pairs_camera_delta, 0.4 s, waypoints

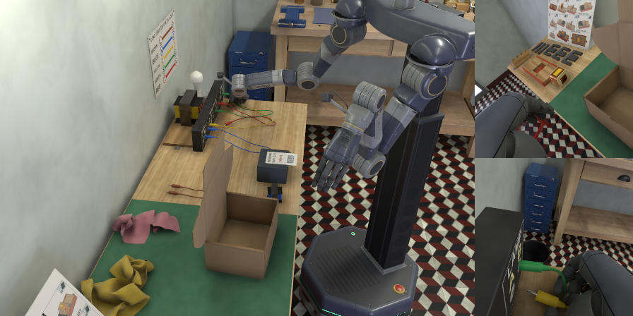R -29 -258 2268, -36 64 67, 44 -52 73, 9, tips 18 30 106, 18 64 108, 6 44 75, -10 40 66, -22 39 59. L 242 41 1302, -17 74 65, 50 -50 70, 96, tips 15 12 123, 21 -106 124, 4 -106 125, -13 -107 122, -28 -104 102. Base. Camera 1089, -1 -82 -57

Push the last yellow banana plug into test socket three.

R: position x=-1 y=+4 z=+3 rotation rx=+0.0 ry=+0.0 rz=+0.1 grip=-1 thumb thumb_x=+0 thumb_y=+0 thumb_z=+0 index index_x=+0 index_y=+0 index_z=+0 middle middle_x=+0 middle_y=+0 middle_z=+0 ring ring_x=+0 ring_y=+0 ring_z=+0 little little_x=+0 little_y=+0 little_z=+0 | L: position x=+0 y=+0 z=+0 | base forward=+0 left=+0 turn_left=+0.0
